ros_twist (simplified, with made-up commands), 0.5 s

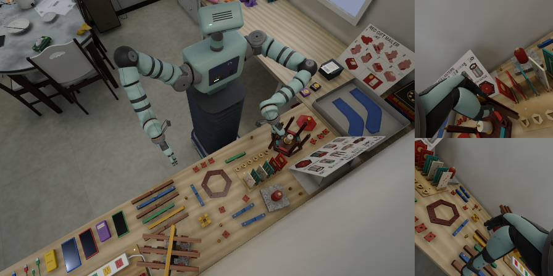R 315 -460 1079, 0 0 -100, 100 0 0, 81, tips 13 -10 103, 18 89 104, 3 90 105. L 496 73 1026, 0 -1 -100, -94 -35 0, 5, tips 13 -28 104, 13 -54 105, 5 -37 53. Base. Camera 765 -464 2052, -40 19 -90, 51 86 -4

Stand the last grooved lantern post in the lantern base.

right_twist: {linear: {x: 0.000, y: 0.000, z: 0.000}, angular: {x: 0.00, y: 0.00, z: 0.00}}
right_gripper: {position: 0.081}
right_thumb: {thumb_x: 0.000, thumb_y: 0.000, thumb_z: 0.000}
right_index: {index_x: 0.000, index_y: 0.000, index_z: 0.000}
right_middle: {middle_x: 0.000, middle_y: 0.000, middle_z: 0.000}
left_twist: {linear: {x: 0.007, y: 0.151, z: -0.084}, angular: {x: 0.00, y: 0.01, z: 0.27}}
left_gripper: {position: 0.000}
left_thumb: {thumb_x: 0.000, thumb_y: 0.000, thumb_z: 0.000}
left_index: {index_x: 0.000, index_y: 0.000, index_z: 0.000}
left_middle: {middle_x: 0.000, middle_y: 0.000, middle_z: 0.000}
cmd_vel: {linear: {x: 0.000, y: 0.000}, angular: {z: 0.000}}
